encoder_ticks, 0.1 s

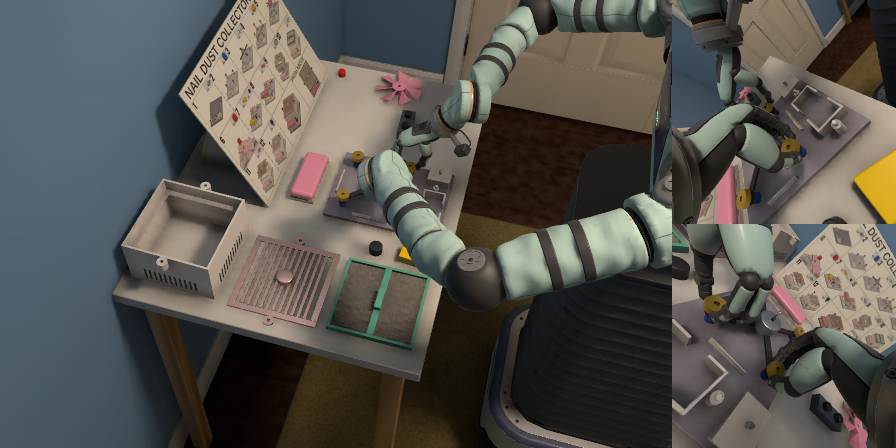R joints 64 38 -70 104 55 -91 106, 509 -56 47, -1 1 -100, 100 7 -1, 16, tips 12 25 104, 21 54 105, 5 53 105. L joints 70 42 -71 82 117 -61 -35, 508 55 46, 1 2 -100, 6 100 2, 16, tips 13 -24 104, 21 -51 106, 6 -53 105. Torso joints 221. Base. Camera 368 988 1166, 17 -60 -78, -96 -28 1
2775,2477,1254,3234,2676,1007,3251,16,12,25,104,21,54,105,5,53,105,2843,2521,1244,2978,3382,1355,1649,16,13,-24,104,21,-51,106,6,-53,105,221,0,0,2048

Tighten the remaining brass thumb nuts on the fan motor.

2768,2420,1273,3208,2719,826,3454,2,12,28,104,21,53,105,5,52,105,2851,2473,1270,2886,3504,1207,1480,2,13,-26,104,21,-50,106,6,-51,105,221,0,0,2048
